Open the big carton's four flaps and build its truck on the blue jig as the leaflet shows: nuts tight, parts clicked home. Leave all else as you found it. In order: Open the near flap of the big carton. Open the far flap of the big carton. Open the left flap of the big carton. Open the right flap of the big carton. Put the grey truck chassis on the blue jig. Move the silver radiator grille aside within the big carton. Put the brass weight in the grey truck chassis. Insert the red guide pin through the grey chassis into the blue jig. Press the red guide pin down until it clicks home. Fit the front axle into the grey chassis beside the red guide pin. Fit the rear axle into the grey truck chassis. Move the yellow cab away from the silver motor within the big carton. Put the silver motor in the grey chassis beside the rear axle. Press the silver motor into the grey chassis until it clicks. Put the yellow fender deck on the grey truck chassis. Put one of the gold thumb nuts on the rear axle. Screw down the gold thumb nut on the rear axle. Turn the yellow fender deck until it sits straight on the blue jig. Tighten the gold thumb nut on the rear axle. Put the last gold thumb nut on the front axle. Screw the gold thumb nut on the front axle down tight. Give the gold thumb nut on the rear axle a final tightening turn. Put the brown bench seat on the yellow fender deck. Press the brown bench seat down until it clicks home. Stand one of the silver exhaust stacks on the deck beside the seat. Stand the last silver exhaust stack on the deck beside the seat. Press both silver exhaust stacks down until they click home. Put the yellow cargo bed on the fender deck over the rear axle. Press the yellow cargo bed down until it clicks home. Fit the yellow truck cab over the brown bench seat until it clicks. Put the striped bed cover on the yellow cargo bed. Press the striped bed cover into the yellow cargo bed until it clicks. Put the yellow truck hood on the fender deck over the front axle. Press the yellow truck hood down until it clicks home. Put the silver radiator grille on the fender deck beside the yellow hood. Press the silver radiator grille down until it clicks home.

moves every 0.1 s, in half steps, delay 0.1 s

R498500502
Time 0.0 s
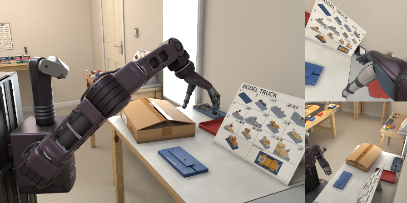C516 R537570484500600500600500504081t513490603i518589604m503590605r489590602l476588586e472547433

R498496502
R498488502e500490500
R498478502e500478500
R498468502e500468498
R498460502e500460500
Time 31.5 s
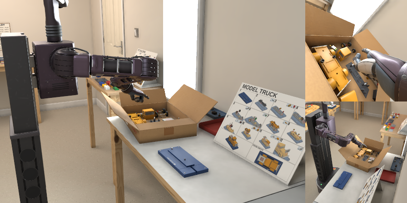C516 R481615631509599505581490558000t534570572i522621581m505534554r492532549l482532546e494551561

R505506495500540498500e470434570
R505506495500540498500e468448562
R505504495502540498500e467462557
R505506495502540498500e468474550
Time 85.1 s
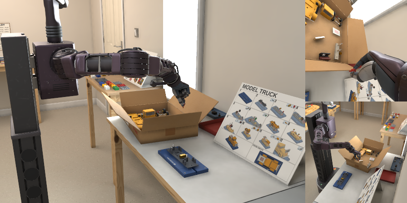C516 R535595575532594488538499592000t514533604i513553604m506538552r492535547l482535542e486539499

B530501502
B520501501
hold
R487492494500500498500
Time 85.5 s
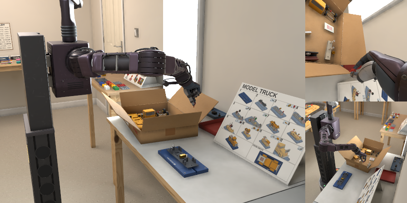C516 R547597581531594487538500593000t514533604i513553604m506538552r492535547l482535542e497539505

hold
hold
hold
hold
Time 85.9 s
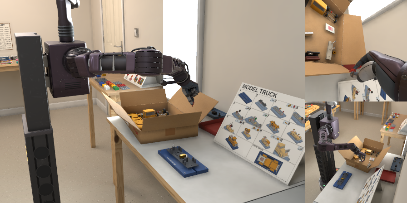C516 R545596580532594487538500593000t514533604i513553604m506538552r492535547l482535542e497539505

hold
hold
R493510471500488500500
R489524437500474500500
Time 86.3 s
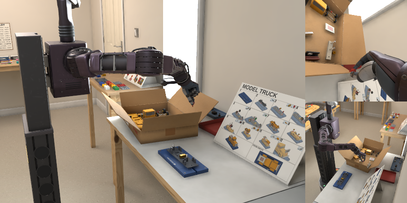C516 R545596580532594488537500593000t514533604i513553604m506538552r492535547l482535542e497539505

R486534409500462500500
R484538397500458500500
R483540393500456500500t500506498r499501500
R484540395500454500500
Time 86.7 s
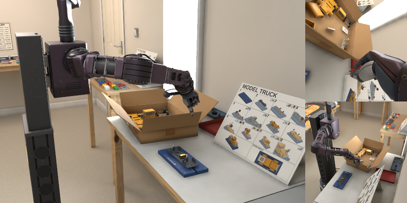C516 R543603561534594496511500599000t514533604i513553604m506538552r492535547l482535542e488542492

R484540395500454500500
R486538397500454500500
R486540397500454498500
R486540397500454498500
